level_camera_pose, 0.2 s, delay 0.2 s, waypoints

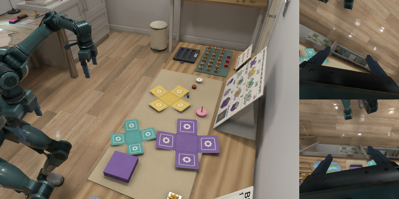R -452 593 557, 0 100 0, 10 0 99, 110. L -311 611 946, 0 100 0, 10 0 99, 110. Base. Camera 837, -2 66 75, 100 3 0
R387648389500600500510500599110 L422653487500600500510500599110 B500500500

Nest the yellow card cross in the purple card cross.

B530518485
